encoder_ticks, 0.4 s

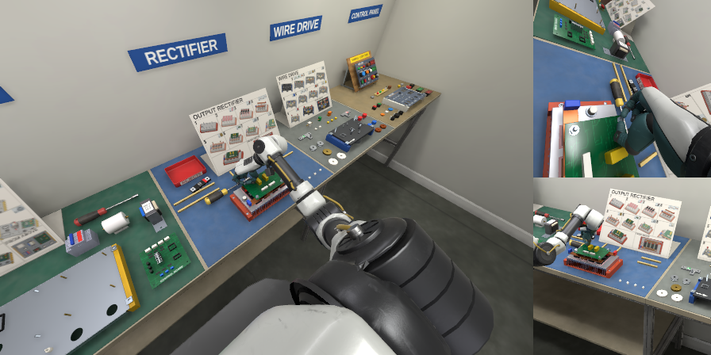R joints 21 28 88 61 -82 -50, 509 -309 83, 6 7 -100, 61 79 9, 2, tips 17 34 107, 18 57 109, 7 45 64, -10 43 57, -22 42 52. Torso joints 447. Base. Head -39 48. Camera 54 -55 698, 52 -42 -75, -63 -77 0
2282,2371,3054,2737,1115,1480,2,17,34,107,18,57,109,7,45,64,-10,43,57,-22,42,52,447,0,0,2048,1601,2595

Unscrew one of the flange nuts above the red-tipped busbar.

2283,2370,3051,2737,1114,1477,0,18,35,106,19,55,108,7,45,63,-10,43,57,-22,42,51,447,0,0,2048,1602,2595
